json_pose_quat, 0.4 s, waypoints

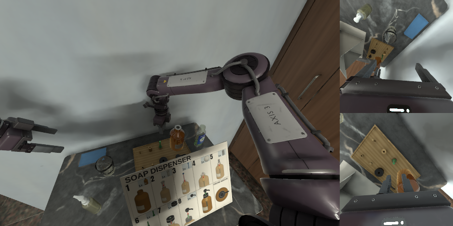R 576 -134 176, -1 -1 -100, 79 -61 0, 29. L 530 285 311, 26 -51 -82, 89 46 0, 110. Base. Camera 138 -25 652, 74 -26 -62, -33 -95 0
{"right": {"position": [0.576, -0.134, 0.176], "rotation": [0.001, 0.897, 0.442, -0.004], "gripper": 0.029}, "left": {"position": [0.530, 0.285, 0.311], "rotation": [0.257, 0.495, 0.815, -0.157], "gripper": 0.110}, "base": [0.000, 0.000, 0.000]}

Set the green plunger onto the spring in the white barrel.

{"right": {"position": [0.579, -0.114, 0.107], "rotation": [0.001, 0.897, 0.442, 0.001], "gripper": 0.026}, "left": {"position": [0.530, 0.284, 0.311]}}
